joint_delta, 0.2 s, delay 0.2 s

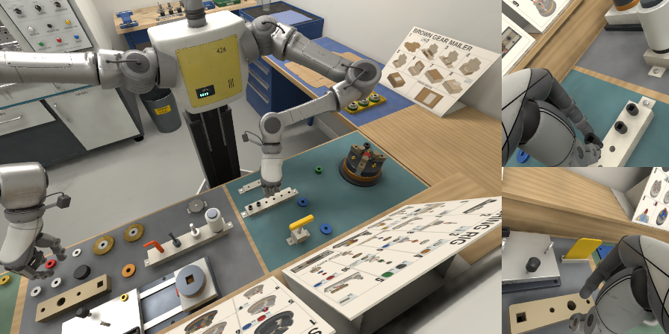R joints 51 112 -71 106 -112 49 -108, 474 -615 169, 0 1 -100, 71 -70 0, 10, tips 16 33 135, 17 71 136, 7 47 81, -11 43 71. L joints 70 42 -92 131 27 -72 86, 507 -8 81, 0 1 -100, -87 49 0, 3, tips 16 -35 134, 17 -62 136, 7 -48 70, -11 -45 61. Torso joints 770. Camera 897 -240 732, -60 27 -75, 47 88 -6

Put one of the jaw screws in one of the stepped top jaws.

R500500500500499500501501t500500500i500500500m500500500r500500500 L520623531562557518484497t501490497i502512496m500499498r500499499
